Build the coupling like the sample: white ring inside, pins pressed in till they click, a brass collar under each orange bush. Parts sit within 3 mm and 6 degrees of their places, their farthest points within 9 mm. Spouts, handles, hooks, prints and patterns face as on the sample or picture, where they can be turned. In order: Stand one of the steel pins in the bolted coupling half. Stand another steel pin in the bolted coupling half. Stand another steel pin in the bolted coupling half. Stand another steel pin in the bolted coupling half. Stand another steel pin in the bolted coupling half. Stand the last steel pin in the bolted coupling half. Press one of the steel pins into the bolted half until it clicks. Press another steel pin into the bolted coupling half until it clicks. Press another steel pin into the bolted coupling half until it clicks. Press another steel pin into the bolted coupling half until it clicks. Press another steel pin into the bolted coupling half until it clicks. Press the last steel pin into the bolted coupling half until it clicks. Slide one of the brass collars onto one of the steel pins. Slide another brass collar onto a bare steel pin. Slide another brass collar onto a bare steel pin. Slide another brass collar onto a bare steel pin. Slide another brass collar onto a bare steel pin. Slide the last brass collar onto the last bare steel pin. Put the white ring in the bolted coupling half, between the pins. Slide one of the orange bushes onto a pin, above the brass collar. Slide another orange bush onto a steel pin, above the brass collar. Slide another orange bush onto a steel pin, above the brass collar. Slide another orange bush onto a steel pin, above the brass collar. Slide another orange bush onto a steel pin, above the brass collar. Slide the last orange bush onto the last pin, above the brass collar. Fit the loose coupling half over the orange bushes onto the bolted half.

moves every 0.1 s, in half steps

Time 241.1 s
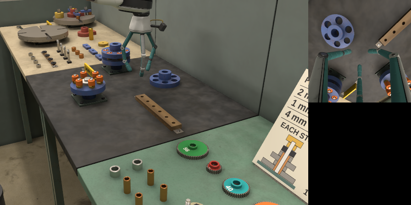C526 R490611550497600498425496434063t500462700i533519700m467519700e488526461

B524487535
B511495516
hold
hold
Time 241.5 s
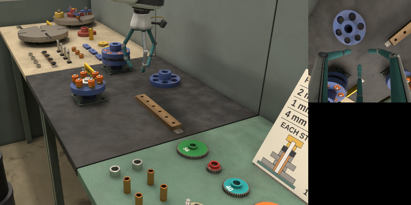C526 R490611560497600497429496429063t500462700i533519700m467519700e494526471

hold
hold
hold
hold
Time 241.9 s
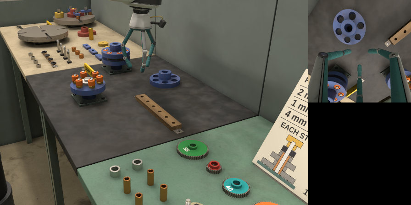C526 R490611560497600497429496429063t500462700i533519700m467519700e494526471

hold
hold
hold
R521494503501508498500
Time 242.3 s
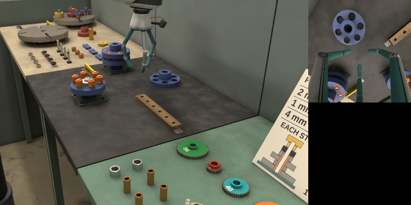C526 R490611560497600497429496429063t500462700i533519700m467519700e494526470

R549488506501518498500
R587482511502532496500
R610478515503540495500
R610478515503540495500
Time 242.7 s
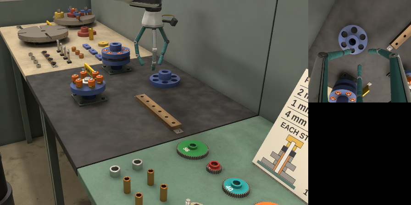C526 R504609562499600499419498442063t500462700i533519700m467519700e494526471

R594480512503532495500
R558486507502522496500
R529492502
hold
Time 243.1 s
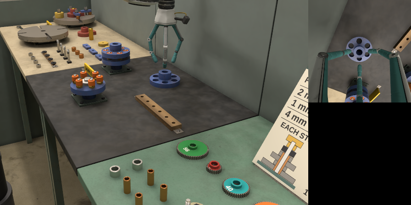C526 R514607563500600500412500452063t500462700i533519700m467519700e493525474

hold
hold
hold
R497516501
R497534501
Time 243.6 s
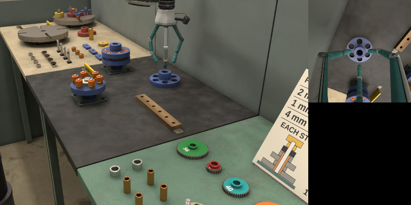C526 R514607563500600500412500452063t500462700i533519700m467519700e493525474

R496552500
R496556500e490524510
R496552500
R497544501
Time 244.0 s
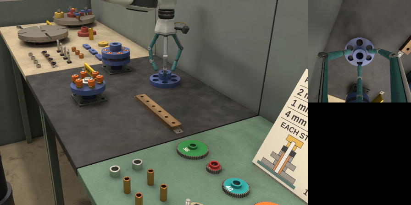C526 R514617563500600500412500452063t500462700i533519700m467519700e491529475

R498530499
hold
hold
Rt500503500i497498500m503499500
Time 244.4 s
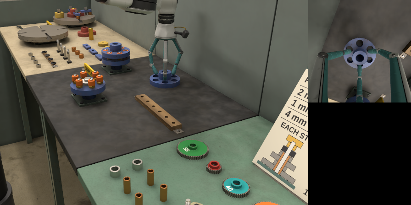C526 R514620563500600500412500452063t500462700i533519700m467519700e491530475

R496498498t500508500i493496500m508496500
Rt500512500i489494500m511494500
Rt500501500i498499500m502499500
Rt500516496i480488494m519489494
Rt500537486i456474479m543475479
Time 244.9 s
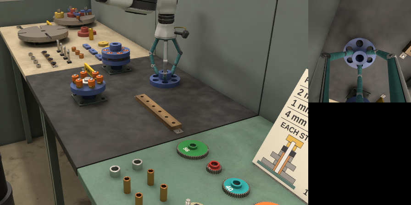C526 R514620563500600500412500452048t500469700i526516700m475515700e491530475

Rt500554474i438463460m562464460
Ri438463460
Rt500551476i438461459
hold
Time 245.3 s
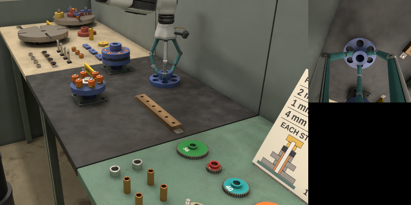C526 R514621563500600500412500452042t500473698i524516699m477512698e491531475

hold
hold
Ri439460460m561468462
R496492498
hold
hold
Ri439459459
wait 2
R496474500
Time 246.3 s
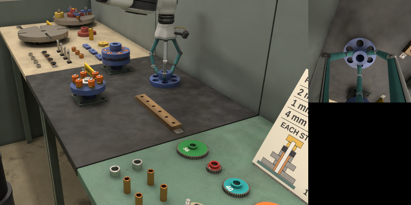C526 R514620563500600500412500452042t500473698i524516699m477513698e491531475

R492456498i439458459m561469462
R470432493
R443416487
R415410481i434461457m556467464
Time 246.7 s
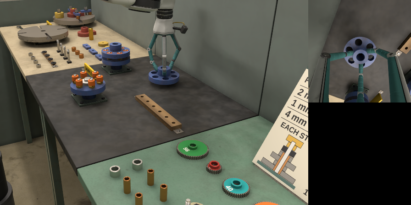C526 R511614562500600500412500452042t500473698i532510699m486516697e493528472

R403420477i428466457m549464467e521470466
R411436479i423472457m541460470e515476476
R429454484t500547478i421474457m537456470e510482482
R454470488t501546479i420474456m538454469e505490491
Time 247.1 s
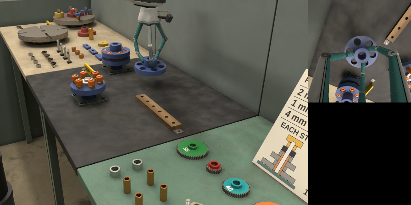C526 R498605559500600500412501452041t500477696i537510699m490518696e496524467

Rt501544480i420472456e502494496
Rt501544481i423461452m546469470
R495490497t501539482i442440455m540492476
R496510498t500483509i537514520m483518512
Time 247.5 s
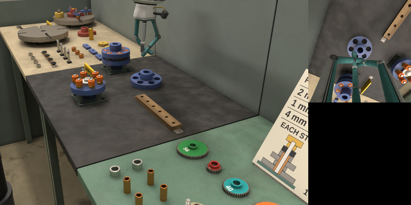C526 R495602558501600500412501452040t500515680i468495670m516473674e497523466

R498512499t500464518i548524529m460531525
Rt500465515m462531520
Rt500486504i520502504m492520504
hold
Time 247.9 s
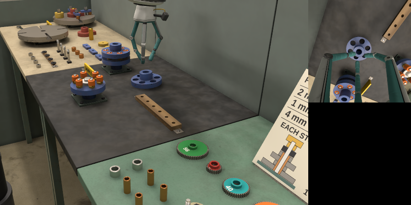C526 R495603558500600500412500452033t500478699i517516699m477506699e496524466

Rt500499501
hold
R497496501
hold
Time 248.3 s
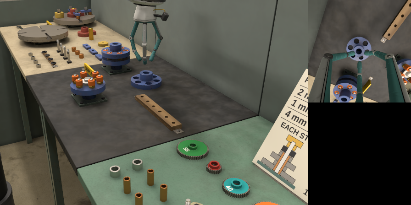C526 R495604558500600500412500452035t500476700i521512699m479512699e496524466

hold
hold
hold
hold
R499512502t500496500i503502500m497502500
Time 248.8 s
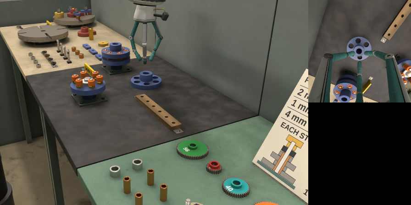C526 R495603558500600500412500452035t500476700i521512699m479512699e496523466

R501526503t500490500i508504500m492505500
R502526501t500486500i512506500m488507500
R500516500
hold
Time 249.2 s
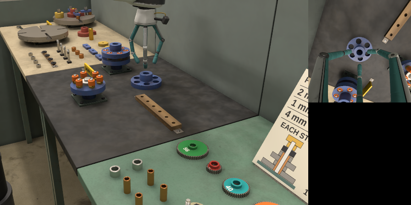C526 R496607559500600500412500452061t500463700i532518699m468518699e496525467

hold
hold
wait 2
R497500501
hold
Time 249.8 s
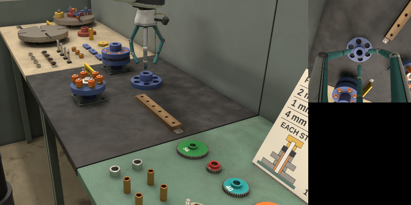C526 R496607559500600500412500452064t500462700i533519699m467519699e496525467

hold
hold
hold
R496516500
R496534500
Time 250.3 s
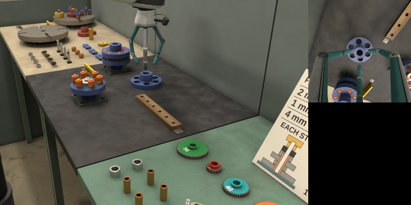C526 R496608559500600500412500452064t500462700i533519699m467519699e496526467

R496552500
R497556501
R498552499
R498544499
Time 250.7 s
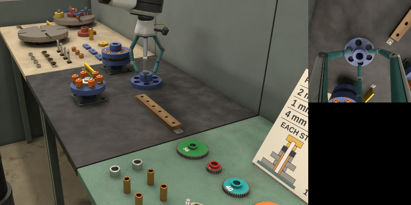C526 R496617559500600500412500452064t500462700i533519699m467519699e495530468

R496528500
R496516500
hold
Rt500503500i498499500m502499500
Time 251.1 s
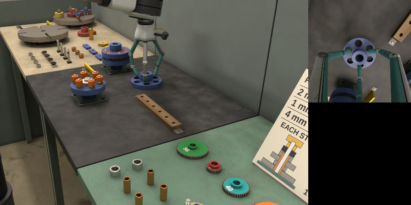C526 R496620559500600500412500452064t500462700i533519699m467519699e494532468

Rt500509500i493496500m507496500
Rt500512500i490495500m510494500
Rt500511500i490495500m510494500
Rt500512496i486492496m514492496
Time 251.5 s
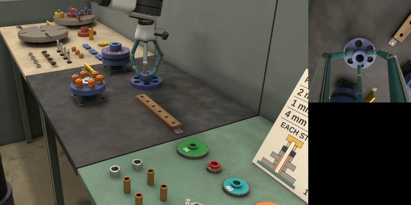C526 R496620559500600500412500452045t500471700i526515700m476514700e494532468

Rt500531488i463478484m536479484
Rt500549477i442466465m556468466
Rt500552475i440464461m560466461
Ri441463461
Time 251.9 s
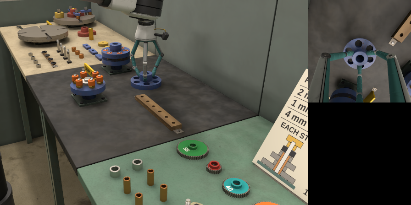C526 R496621559500600500412500452041t500473698i523515698m477513698e494532468

hold
Ri441463462
hold
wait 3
R498492499
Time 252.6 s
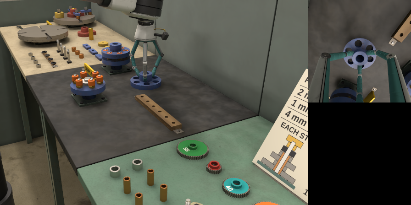C526 R496621559500600500412500452041t500473698i524515698m477513698e494532468

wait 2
R496470498
R492448493
R479418475e521460470
R461396454t500550477i440462461m559466462e530450450
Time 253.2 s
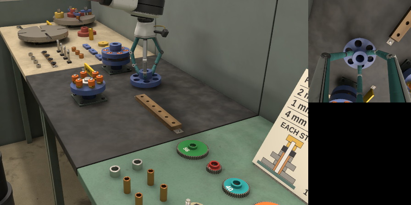C526 R495616558500600500412500452041t500473698i524514699m478513698e495530466

R445384429e534448434
R438388418e532454424
R445406426e525464434
R455430441e517474452
